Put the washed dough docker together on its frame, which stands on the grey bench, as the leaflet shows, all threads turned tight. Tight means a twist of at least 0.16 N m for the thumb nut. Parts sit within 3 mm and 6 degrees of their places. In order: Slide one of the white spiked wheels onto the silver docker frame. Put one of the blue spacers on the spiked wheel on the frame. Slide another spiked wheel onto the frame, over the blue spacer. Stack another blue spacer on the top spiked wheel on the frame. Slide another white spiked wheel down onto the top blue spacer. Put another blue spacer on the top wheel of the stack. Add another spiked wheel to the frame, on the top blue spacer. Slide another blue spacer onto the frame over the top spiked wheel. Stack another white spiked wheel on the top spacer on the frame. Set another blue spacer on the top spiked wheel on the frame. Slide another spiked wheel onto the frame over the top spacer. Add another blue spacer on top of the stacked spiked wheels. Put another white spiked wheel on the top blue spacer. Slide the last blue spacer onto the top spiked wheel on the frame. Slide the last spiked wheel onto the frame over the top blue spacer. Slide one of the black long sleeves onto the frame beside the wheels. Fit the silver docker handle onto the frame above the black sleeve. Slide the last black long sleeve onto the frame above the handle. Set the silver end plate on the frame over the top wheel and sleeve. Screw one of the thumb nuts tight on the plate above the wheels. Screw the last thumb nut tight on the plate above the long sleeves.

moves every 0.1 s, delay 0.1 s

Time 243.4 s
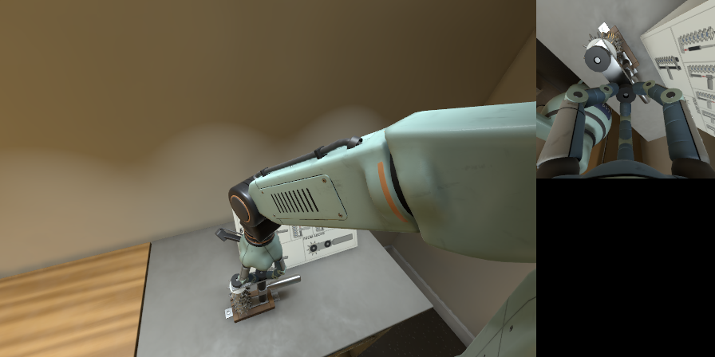C539 R496622309500600500585500552022t500480646i517509646m484509645e545511257

R500500500500554500500
R500500500500555500500
R501500500500555499500
R501500500500552499500
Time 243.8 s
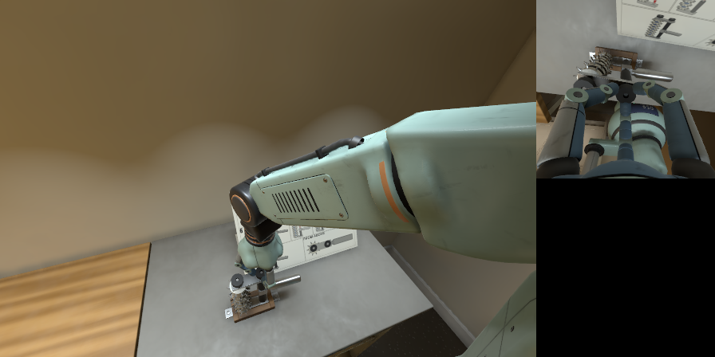C539 R496622309500600500599500483022t500480646i517509646m484509645e545511257

R500500500500532500500
R500500500500512500500
hold
hold
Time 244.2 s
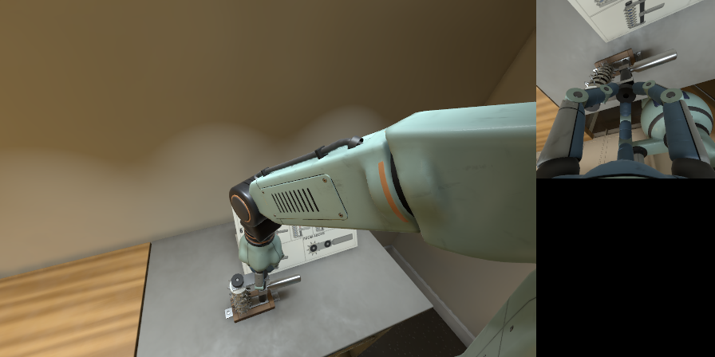C539 R496622309500600500584500446022t500480646i517509646m484509645e545511257

Rt500512495i485491492m514493493
Rt500504499i495497498m505498498
Rt500499500i501500500m499501500
R501500500t500497500i503502500m497502500
Rt500495500i504502500m496502500
Rt500494500i506504500m494504500
Rt500494500i504503500
